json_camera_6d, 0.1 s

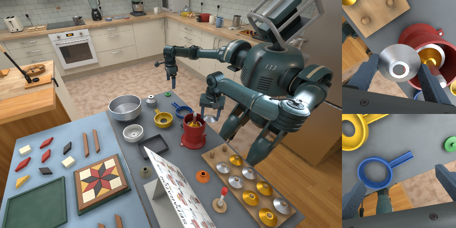R 0 -210 1142, 3 77 64, -29 -60 74, 110. L 195 15 858, 3 77 64, -96 -16 24, 63. Base. Camera 779, -4 -77 -64
{"right": {"position": [0.000, -0.210, 1.142], "rotation": [-0.956, 0.209, -0.207, -0.293, -0.604, 0.742], "gripper": 0.110}, "left": {"position": [0.195, 0.015, 0.858], "rotation": [-0.283, 0.623, -0.729, -0.959, -0.160, 0.235], "gripper": 0.063}, "base": [0.000, 0.000, 0.000]}

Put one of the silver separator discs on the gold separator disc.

{"right": {"position": [-0.001, -0.210, 1.142], "rotation": [-0.956, 0.209, -0.207, -0.293, -0.603, 0.742], "gripper": 0.110}, "left": {"position": [0.155, -0.012, 0.865], "rotation": [-0.283, 0.623, -0.729, -0.959, -0.160, 0.235], "gripper": 0.053}, "base": [0.000, 0.000, 0.000]}
